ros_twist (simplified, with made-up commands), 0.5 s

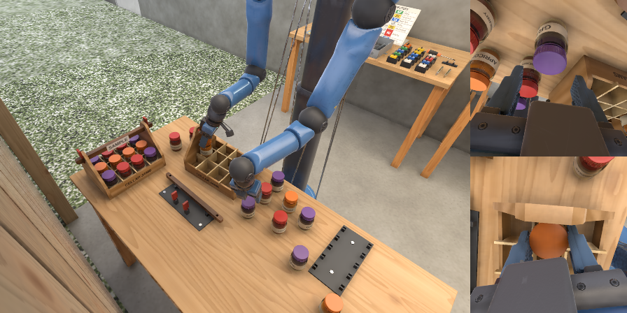R 398 -205 950, 12 -32 -94, -94 -35 0, 49. L 489 133 944, -33 -11 -94, 32 -95 0, 68. Base. Camera 996 540 1759, -53 -50 -69, -69 72 1

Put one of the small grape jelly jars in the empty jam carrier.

right_twist: {linear: {x: 0.000, y: -0.001, z: -0.071}, angular: {x: 0.00, y: 0.00, z: 0.00}}
right_gripper: {position: 0.038}
left_twist: {linear: {x: -0.001, y: 0.002, z: -0.074}, angular: {x: -0.01, y: -0.01, z: 0.00}}
left_gripper: {position: 0.059}
cmd_vel: {linear: {x: 0.000, y: 0.000}, angular: {z: 0.000}}
